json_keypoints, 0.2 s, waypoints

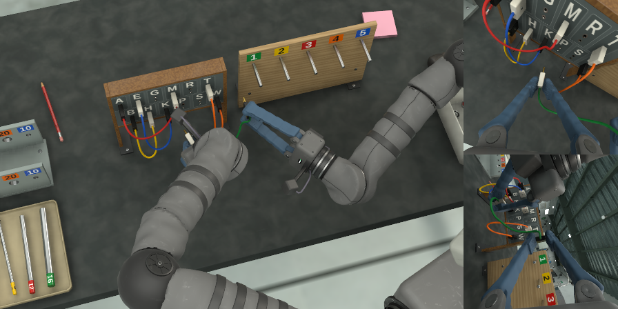R 585 85 210, 93 35 12, -11 -4 99, 21. L 631 197 121, 56 -9 -82, 0 -99 11, 9. Camera -50 572 1585, 38 -26 -89, -56 -83 0
{"right": {"points": [473.1, 43.8, 195.5, 587.1, 86.0, 189.8, 582.6, 84.4, 230.1]}, "left": {"points": [563.6, 208.1, 219.4, 630.8, 182.8, 122.1, 630.7, 211.3, 118.9]}}

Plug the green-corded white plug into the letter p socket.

{"right": {"points": [478.4, 41.0, 184.7, 591.2, 82.9, 188.9, 589.0, 82.1, 208.9]}, "left": {"points": [583.3, 195.8, 210.7, 655.7, 179.0, 116.0, 659.5, 198.5, 117.5]}}
